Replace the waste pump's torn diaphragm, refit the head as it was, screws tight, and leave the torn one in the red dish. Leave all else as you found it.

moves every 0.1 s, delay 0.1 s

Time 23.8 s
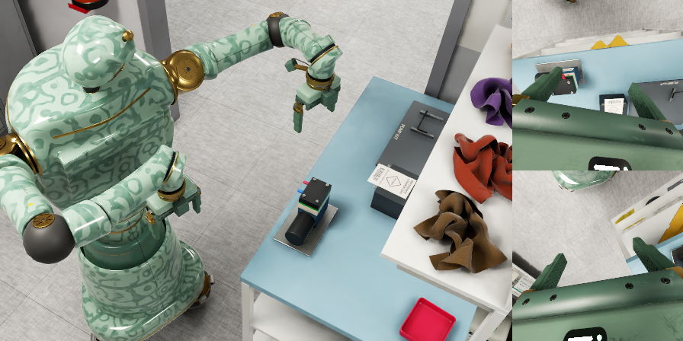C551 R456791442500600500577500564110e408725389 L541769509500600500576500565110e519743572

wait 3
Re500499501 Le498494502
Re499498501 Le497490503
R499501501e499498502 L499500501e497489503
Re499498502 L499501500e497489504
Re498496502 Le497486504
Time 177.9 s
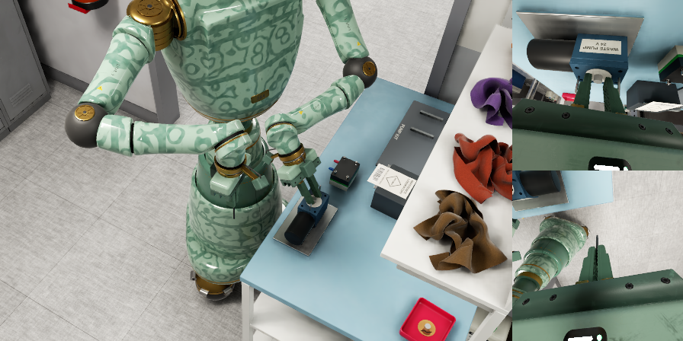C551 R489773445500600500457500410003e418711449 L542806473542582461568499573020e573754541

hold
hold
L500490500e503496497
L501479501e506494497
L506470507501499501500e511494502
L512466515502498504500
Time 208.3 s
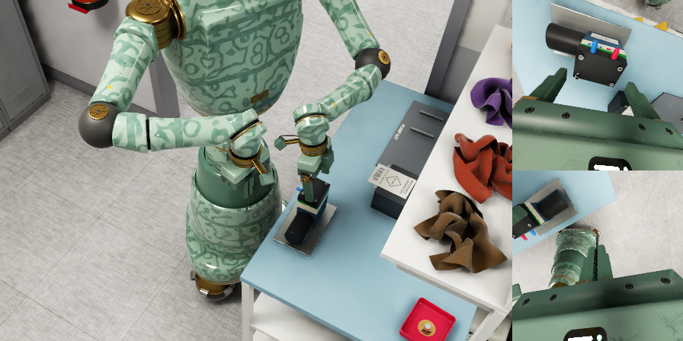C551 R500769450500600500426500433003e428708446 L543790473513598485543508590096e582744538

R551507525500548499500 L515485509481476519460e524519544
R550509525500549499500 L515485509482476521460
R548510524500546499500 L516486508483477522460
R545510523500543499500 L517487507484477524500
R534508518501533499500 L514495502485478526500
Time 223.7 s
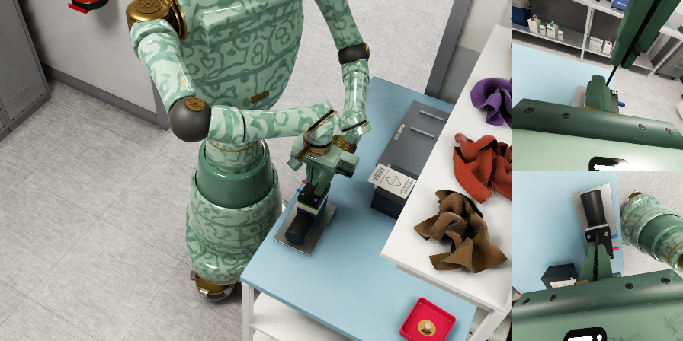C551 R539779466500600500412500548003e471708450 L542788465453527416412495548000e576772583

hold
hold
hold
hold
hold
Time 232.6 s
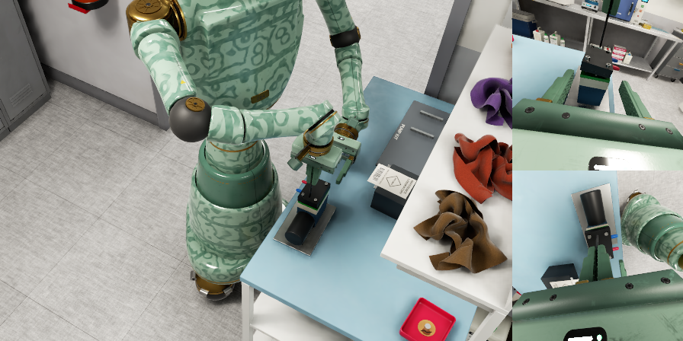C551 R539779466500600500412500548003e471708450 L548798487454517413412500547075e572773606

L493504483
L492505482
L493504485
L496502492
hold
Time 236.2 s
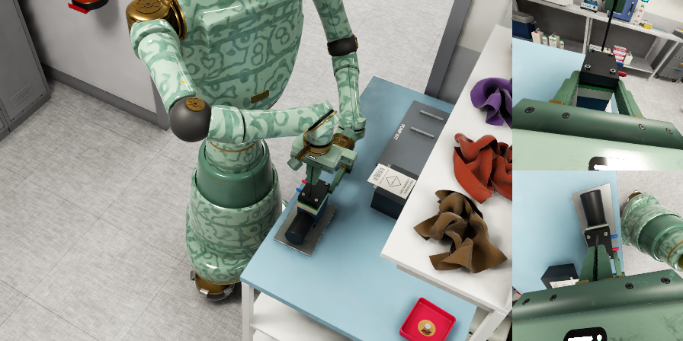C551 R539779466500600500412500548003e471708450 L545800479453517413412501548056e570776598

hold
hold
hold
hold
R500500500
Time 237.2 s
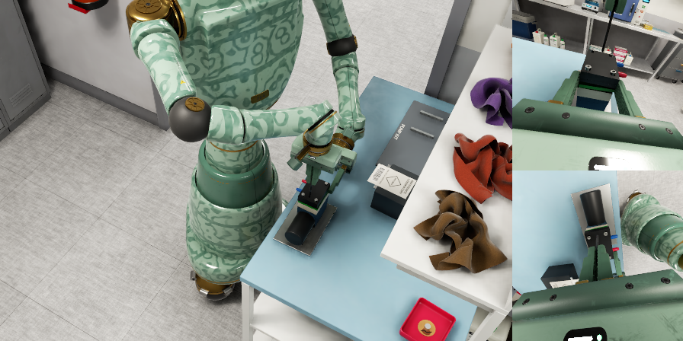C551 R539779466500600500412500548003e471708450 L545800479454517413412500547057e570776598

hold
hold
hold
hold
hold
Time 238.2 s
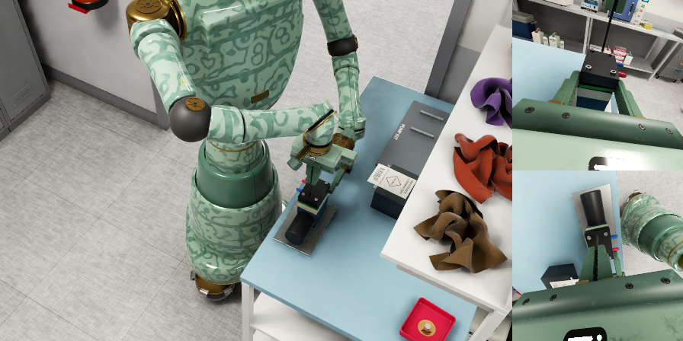C551 R539779466500600500412500548003e471708450 L545800479453517413412500548057e570776598

hold
hold
hold
hold
hold
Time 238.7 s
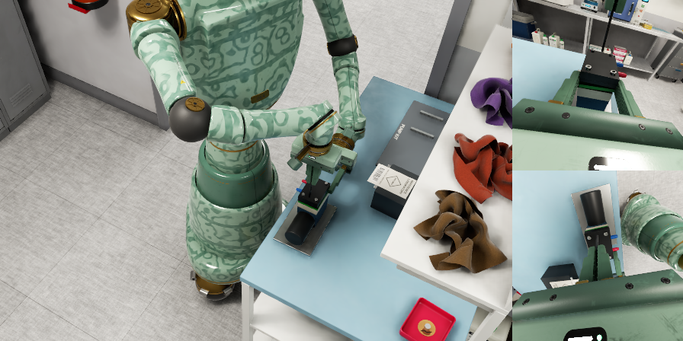C551 R539779466500600500412500548003e471708450 L545800479453517413412501548057e570776598

hold
hold
hold
hold
hold
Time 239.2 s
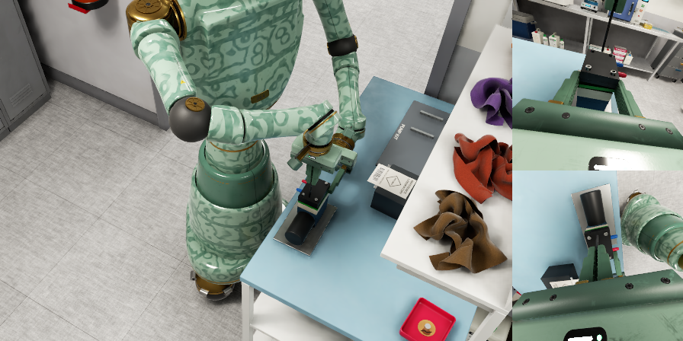C551 R539779466500600500412500548003e471708450 L545800479453517413412501548057e570776598

hold
hold
hold
hold
hold
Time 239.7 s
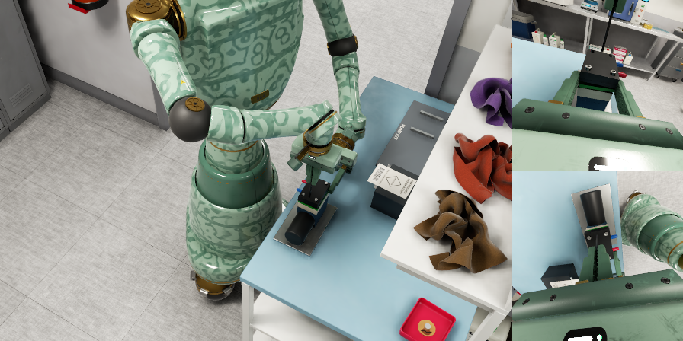C551 R539779466500600500412500548003e471708450 L545800479453517413412501548057e570776598

hold
hold
hold
hold
hold
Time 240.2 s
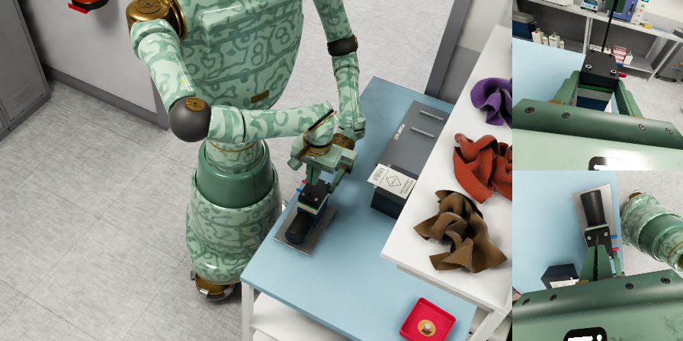C551 R539779466500600500412500548003e471708450 L545800479453517413412501548057e570776598

hold
hold
hold
hold
hold
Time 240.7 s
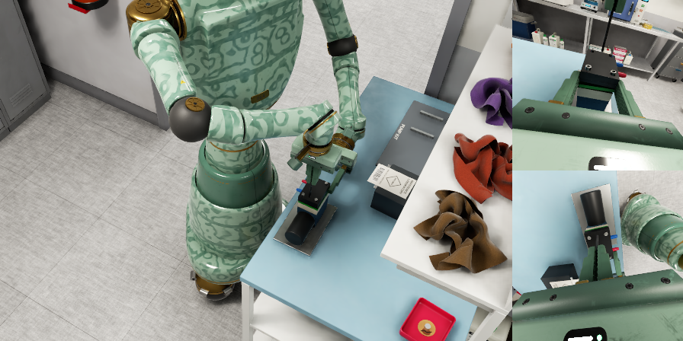C551 R539779466500600500412500548003e471708450 L545800479453517413412501548057e570776598

hold
hold
hold
hold
hold
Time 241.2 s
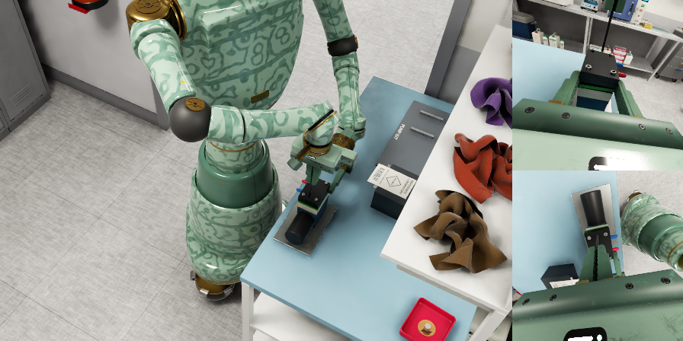C551 R539779466500600500412500548003e471708450 L545800479453517413412501548056e570776598

hold
hold
R498499496
R497498491
R498500491
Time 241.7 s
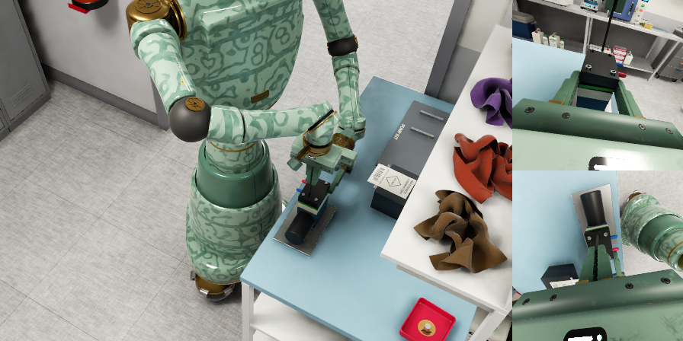C551 R538779466500600500412500548003e470708450 L545800479453517413412501548056e570776598

R498503494 L499501500501500500510
R499507497 L499501500501500500503
R500509500
R501506502 L500499500
R501502502
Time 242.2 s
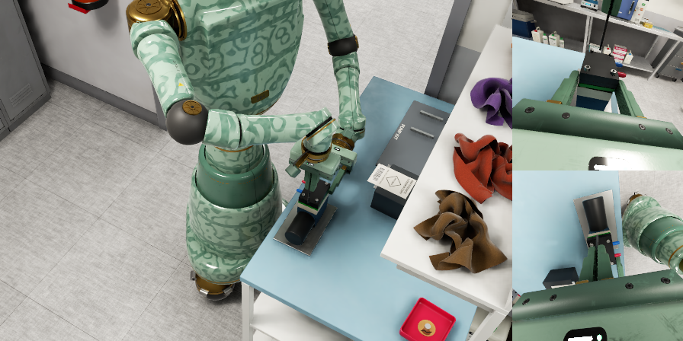C551 R538782463500600500412500548003e469710450 L545800479453518413412500548059e570775598

R500500502
R500500502
R501500502
hold
hold
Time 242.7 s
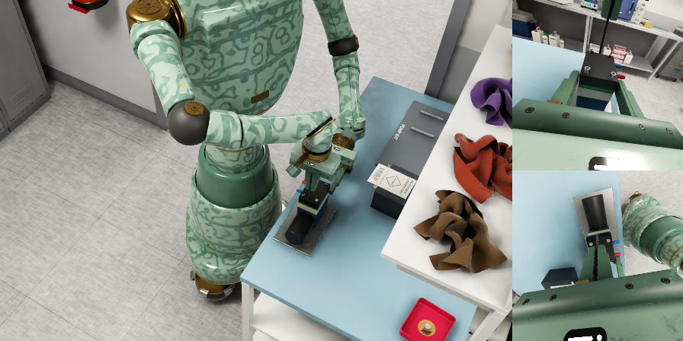C551 R538783464500600500412500548003e470710450 L545800479453518413412500548059e570775598

hold
R499498499
R498497498
R498498498
hold
hold
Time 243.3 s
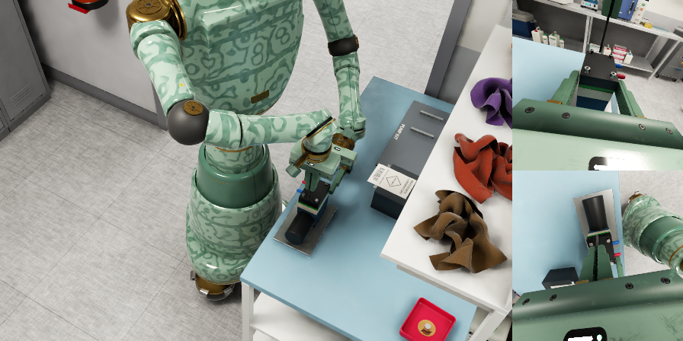C551 R538782463500600500412500548003e469710450 L545800479453518413412500548059e570775598

hold
R500491500 L500500500500500500460
R499480502500497500500 L500500500500500500460
R494467508500483500500 L500499500500500500490
R488458515500466500500 L500499500500500500490
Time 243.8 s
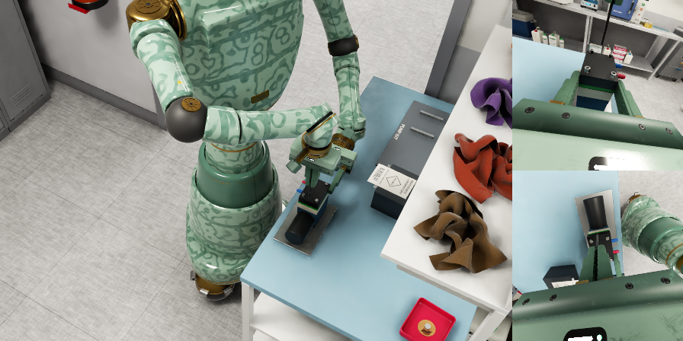C551 R537776464500600500410500544003e469707450 L545800479453518413412500548056e570775598

R484452520500455500500 L500499500500500500490
R482449523500450501500
R481452525500448501500
R482465523500448501500
R493502507500448501500
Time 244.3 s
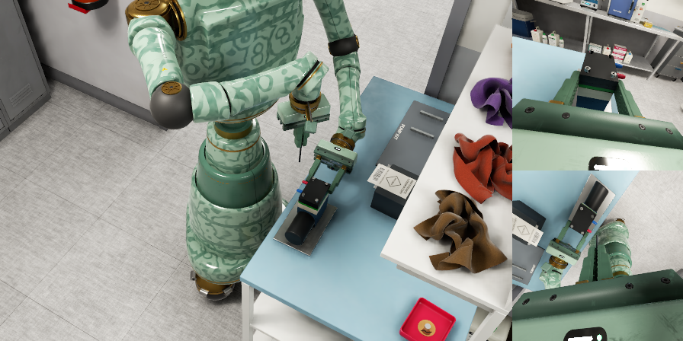C551 R529751475500600500408500460003e463696448 L545800479453518414412500548056e571775598

R506537491500448500500
R513553483501449500500 L500500500
R514552482500453499500
R510540486499464499500
R506526491499476499500
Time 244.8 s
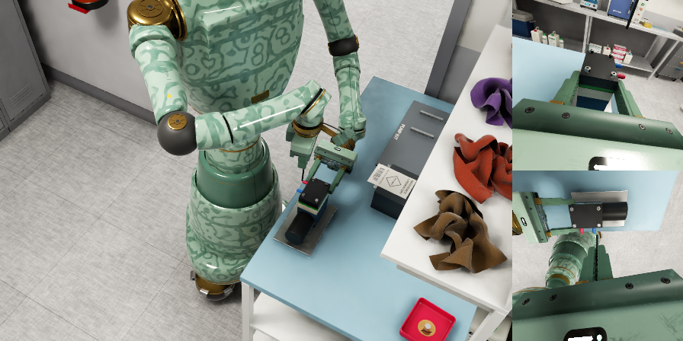C551 R532771470499600501475501403003e464717449 L545800479453518414412500548056e570775598

R504513495499487499500
hold
R500500500500500500500
hold
R499500501500502500500
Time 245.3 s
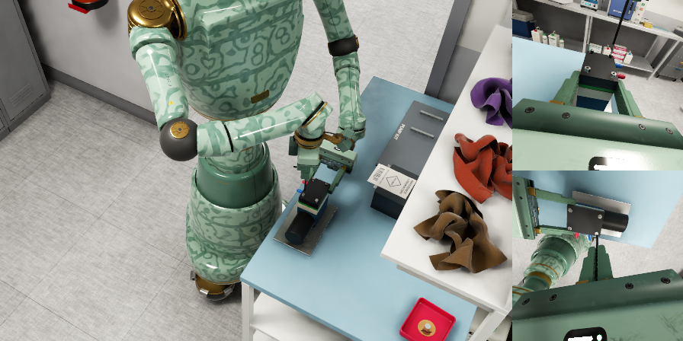C551 R534776468500600500492500400003e464724451 L545800479453518414412500548056e570775598

R499504502500508500500
R499508502500514500500
R499509502500511500500
R499507501
R500507501
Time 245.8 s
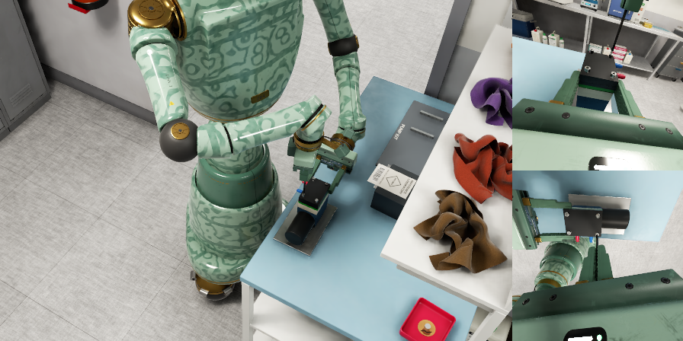C551 R533779469500600500477500403003e464724451 L545800479453518414412500548056e570775598

R500507501500504500500
R500505501500524500500
R500501501500544500500
R501501501500554500500
R501501501500556500500
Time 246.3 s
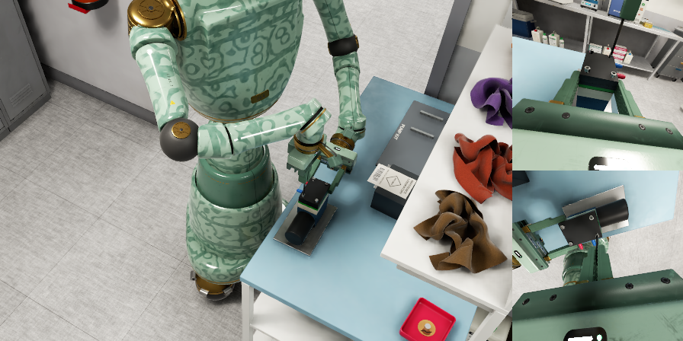C551 R534781469500600500437500422003e464724451 L545800479453518413412500548056e570775598

R502501501500557500500
R502501501500557500500
R502501500500557500500
R502501500501557500500
R501501499500557500500
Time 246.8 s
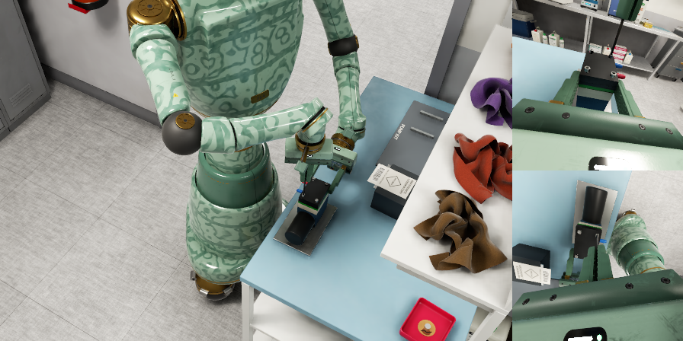C551 R535781469500600500401500517003e466718450 L545800479453518413412500548056e570775598

R501501499500557500500
R501501499500557500500
R501501499500556501500
R500501499500557501500e503493500
R500502498500558500500
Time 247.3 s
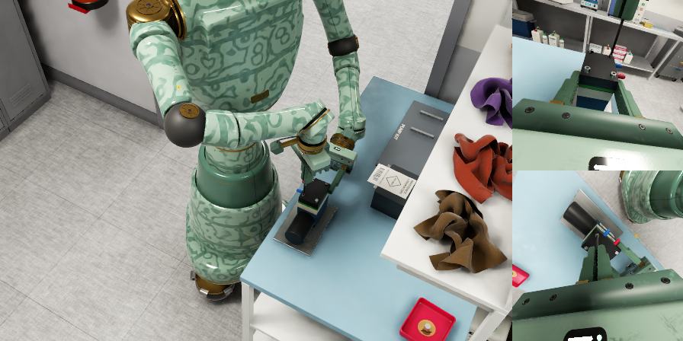C551 R535781469500600500467500594003e468711450 L545800479453518414412500548056e570775598

R499502498500556500500
R499502498500557500500
R499502499500557501500
R498502499500557501500
R498502499500557500500
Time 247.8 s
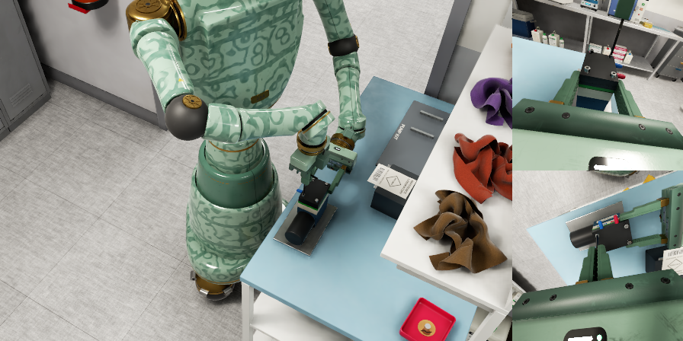C551 R535781468500600500567500575003e469706450 L545800479453518414412500548056e571775598

R497502500500556500500
R497502500500557501500
R498501501500554501500
R498497501500533501500
R499493501500507500500
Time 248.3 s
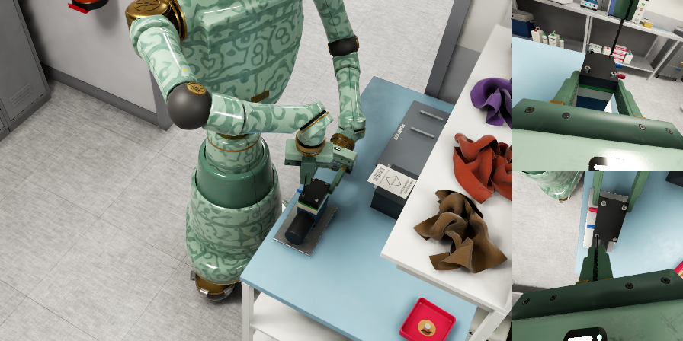C551 R534781467500600500599500485003e470699450 L545800479453518414412500548056e571775598

R500491500501477500500
R501493500500453500500
R501497500500443500500
R501499501500441500500
R501499501500440500500
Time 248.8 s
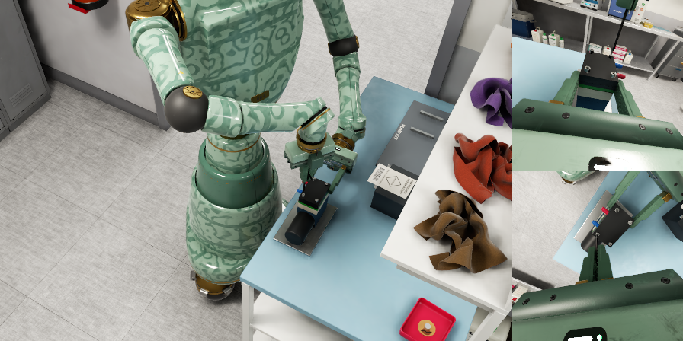C551 R535778467500600500588500547003e469700450 L545800479453518414412500548056e571775598

R501499501500441499500
R501499502500442499500
R500499502500440500500
R500499502499441500500
R500499502499441500500
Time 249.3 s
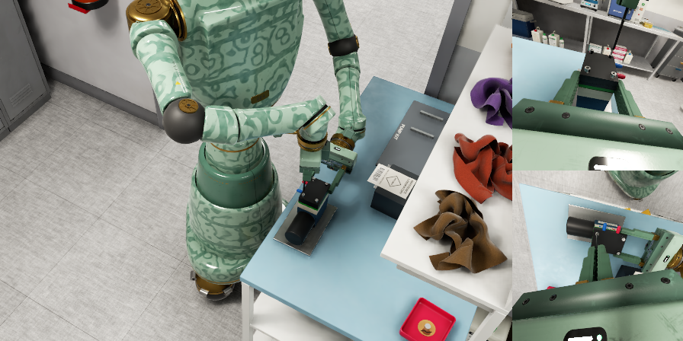C551 R535778468500600500498500600003e468708449 L545800479453518414412500548056e571775598

R499499502500440500500
R499499502500442500500
R498499502500441499500
R498499501500441499500
R498499500500440500500
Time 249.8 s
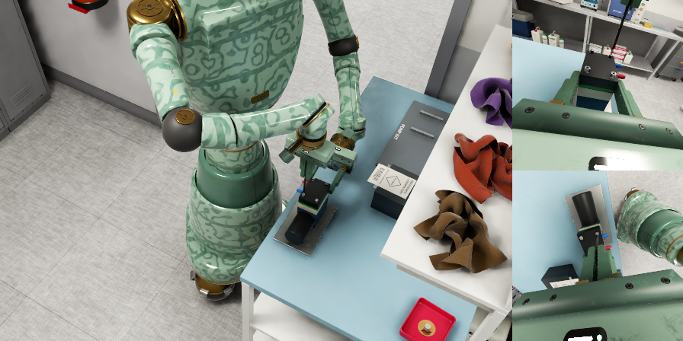C551 R535777469500600500410500543003e466714450 L545800479453518414412500548056e571775598

R498499501499440500500
R498499501499441499500
R498499500500442499500
R498500499500441500500
R498500499499440500500e498516504
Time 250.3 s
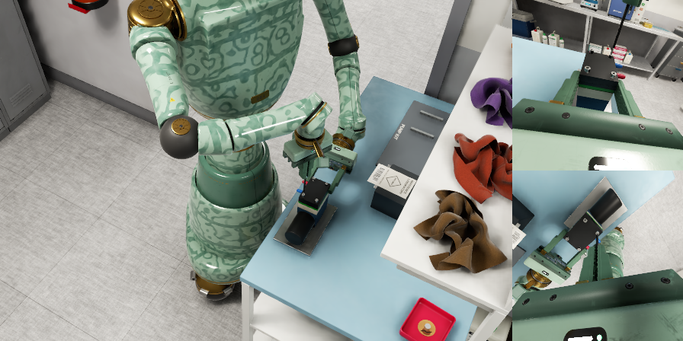C551 R534777469500600500421500439003e464721450 L545800479453518414412500548056e571775598

R499499499499440500500
R499499499500441500500
R500500498500442500500
R500500498500445500500
R500500499500465500500
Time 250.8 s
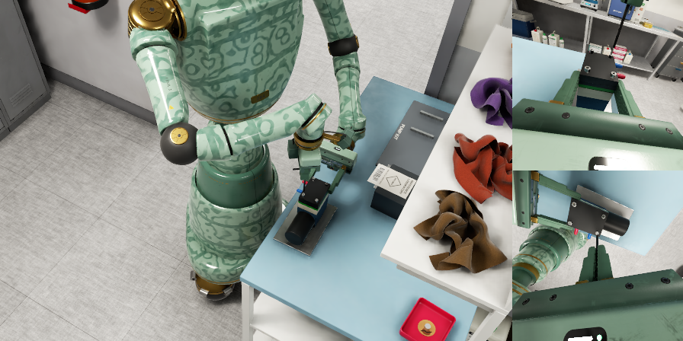C551 R533777468500600500519500402003e464728452 L545800479453518414412500548056e570775598

R500500500500487500500
hold
hold
R500504501500499499500
R500509501500498499500
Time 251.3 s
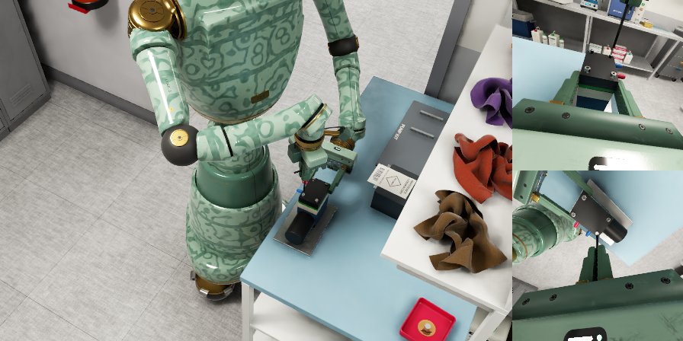C551 R534777468500600500540500408003e464730453 L545800479453518414412500548056e570775598

R499510501
R500508500500503500500
R500505501500522500500
R500502502500543500500e501496499
R500501502500553500500
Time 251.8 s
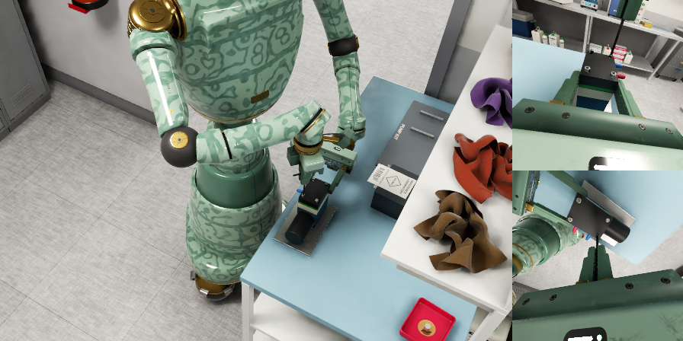C551 R533781468500600500520500402003e463732454 L545800479453518413412500548056e570775598

R500501502501556500500
R501501502501555500500
R501501502500555500500
R501501502500555500500
R502501501501555500500
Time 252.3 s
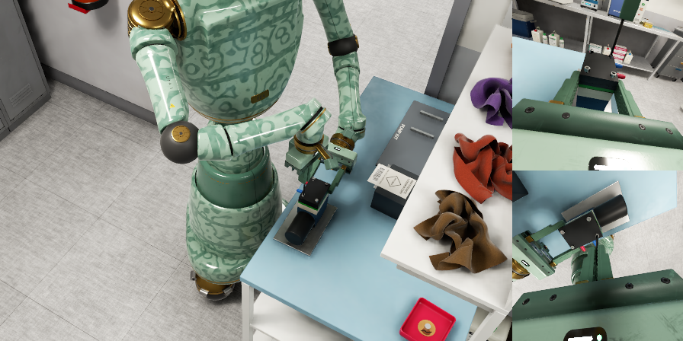C551 R534781469500600500427500432003e464727452 L545800479453518413412500548056e570775598

R502501501501555500500
R502501501500555500500
R502501500500555500500e503493499
R502501500501555500500
R502501499500555500500
